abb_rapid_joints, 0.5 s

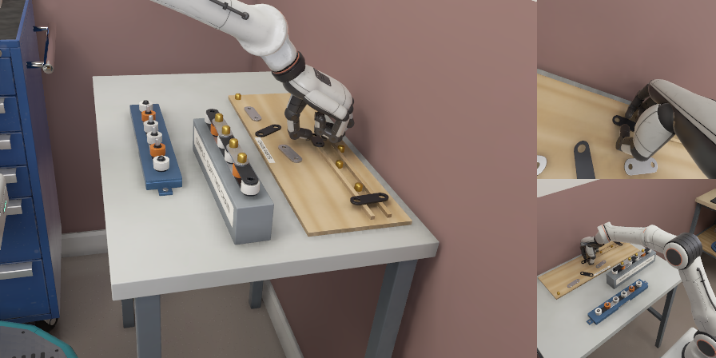R joints -1 30 83 -8 32 7, 815 55 862, 5 17 -98, 98 -19 2, 6, tips 25 46 155, 26 85 156, 9 62 97, -14 57 87, -30 57 78. Torso joints 364. Base. Camera 373 -928 1392, 28 81 -51, 96 -28 8
MoveAbsJ [-1.5,30.3,82.8,-7.6,32.0,7.5], vmax, fine, tool0;
g_MoveTo 6.3;
Set_thumb [24.6,46.1,154.6];
Set_index [25.8,85.2,156.4];
Set_middle [9.2,62.2,96.8];
Set_ring [-14.1,57.0,86.8];
Set_little [-29.9,56.8,78.2];
Set_torso [363.5];
Set_base [0.0,0.0,0.0];

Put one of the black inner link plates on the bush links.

MoveAbsJ [-1.7,29.0,84.0,-7.9,32.2,7.8], vmax, fine, tool0;
g_MoveTo 0.0;
Set_thumb [25.5,55.9,150.5];
Set_index [27.2,76.2,152.3];
Set_middle [9.3,62.2,90.9];
Set_ring [-14.0,58.7,81.0];
Set_little [-30.1,58.6,73.7];
Set_base [0.1,0.1,0.0];
